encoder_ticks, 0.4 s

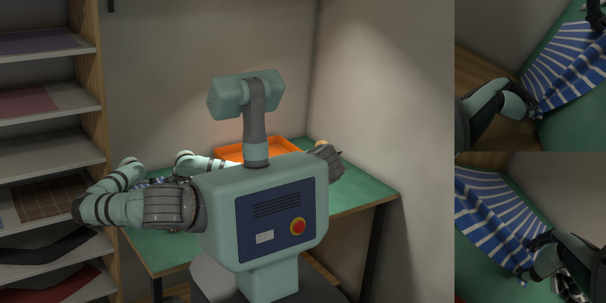R joints 66 14 -46 62 43 -83 79, 648 -24 12, -1 0 -100, 100 -4 -1, 46, tips 13 13 104, 18 71 105, 3 72 105. L joints 67 41 -58 81 56 -80 80, 645 170 37, 2 9 -100, -100 -3 -2, 0, tips 14 -35 103, 18 -46 105, 3 -43 104. Torso joints 196. Base. Camera -885 624 1013, 78 -44 -44, -48 -87 2
2800,2211,1525,2757,2537,1102,2943,46,13,13,104,18,71,105,3,72,105,2806,2518,1383,2970,2691,1138,2962,0,14,-35,103,18,-46,105,3,-43,104,196,0,0,2048

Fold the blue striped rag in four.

2799,2209,1524,2752,2539,1105,2940,28,13,23,103,18,63,104,3,66,105,2806,2518,1383,2971,2691,1137,2963,0,14,-46,98,17,-35,101,4,-41,103,196,0,0,2048
